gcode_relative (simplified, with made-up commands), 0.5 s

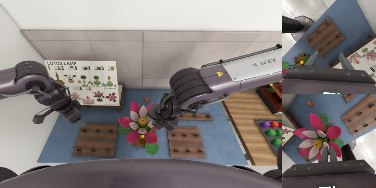R 309 -63 263, 10 16 -98, -52 -83 -18, 6. L 345 299 232, 0 0 -100, 73 68 0, 70. Base. Head 0 54. Camera 128 1 740, 58 0 -81, 0 -100 0

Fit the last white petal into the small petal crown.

T1 G91 G1 X1.6 Y2.1 Z-8.8 A0.2 B-0.2 C-0.5 S0.0
